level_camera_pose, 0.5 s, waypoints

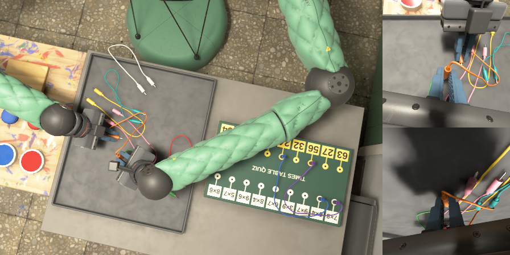R -253 1117 115, 52 85 -13, 24 0 97, 10. L -208 1050 44, -55 77 32, 50 0 86, 11. Base. Camera 1137, 0 99 13, 100 0 0
R437779279552585487524500597010 L448763261445577532550500586011 B500500500

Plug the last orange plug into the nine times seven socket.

R437752278549587494512500599000 L459737243442576530547500588000
